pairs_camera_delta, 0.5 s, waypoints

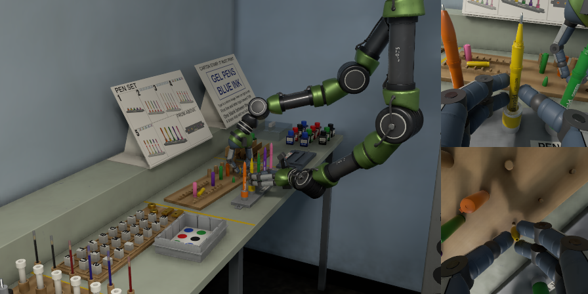R 73 82 1887, 0 95 30, 95 -10 31, 1, tips 0 -10 145, 12 11 147, -12 6 146. L 114 102 1743, -88 3 47, 45 -27 85, 7, tips 0 12 146, 12 -13 147, -12 -12 147. Base. Camera 1545, 0 -95 -30

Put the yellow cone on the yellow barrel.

R: position x=+1 y=-58 z=-19 rotation rx=+24.6 ry=-33.2 rz=+2.5 grip=-1 thumb thumb_x=+0 thumb_y=+2 thumb_z=-1 index index_x=+0 index_y=-2 index_z=+0 middle middle_x=+0 middle_y=+1 middle_z=+1 | L: position x=+0 y=+0 z=+1 rotation rx=-0.3 ry=+0.1 rz=-0.3 grip=-7 thumb thumb_x=+0 thumb_y=-3 thumb_z=-1 index index_x=+0 index_y=+3 index_z=+0 middle middle_x=+0 middle_y=+2 middle_z=-1 | base forward=+0 left=+0 turn_left=+0.0
